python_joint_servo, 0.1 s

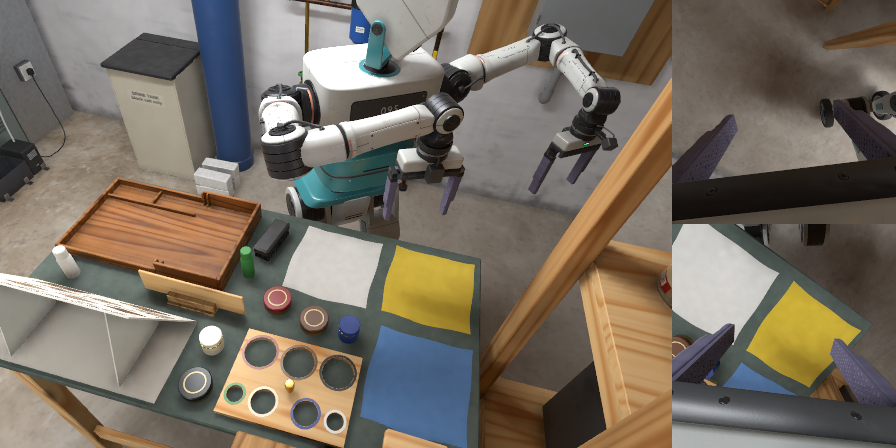R joints 108 17 -83 103 -71 98 -81, 366 -18 212, 1 0 -100, 19 98 0, 128. L joints 12 106 -7 113 106 -88 21, 341 452 152, 0 0 -100, 0 -100 0, 128. Torso joints 345. Base. Camera 930 -493 898, -62 30 -73, 37 93 7
right.servo_j([1.879, 0.302, -1.447, 1.800, -1.237, 1.704, -1.414])
right.gripper.move(0.128)
left.servo_j([0.201, 1.845, -0.122, 1.979, 1.852, -1.541, 0.362])
left.gripper.move(0.128)
torso.move(0.345)
base.move(0.000, 0.000, 0.000)

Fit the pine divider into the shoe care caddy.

right.servo_j([1.878, 0.435, -1.449, 1.897, -1.219, 1.710, -1.292])
left.servo_j([0.200, 1.846, -0.121, 1.980, 1.851, -1.541, 0.362])
